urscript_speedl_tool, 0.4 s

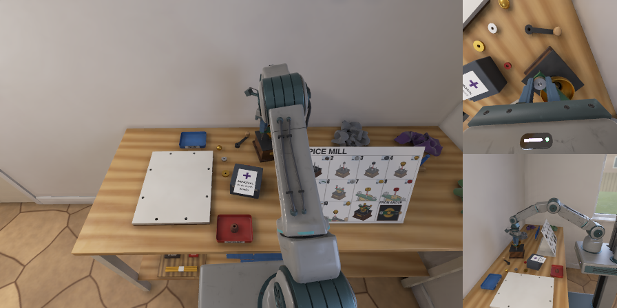R 140 643 721, -1 100 0, 48 0 88, 23. Base. Head -3 49. Camera 801, 0 75 66, 100 0 0

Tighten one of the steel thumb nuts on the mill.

speedl(in_tool([-0.001, -0.001, 0.000, 0.00, 0.00, 0.18]), a=5)
rq_move(167)
set_base([0.000, 0.000, 0.000])
set_head([0.00, 0.00])
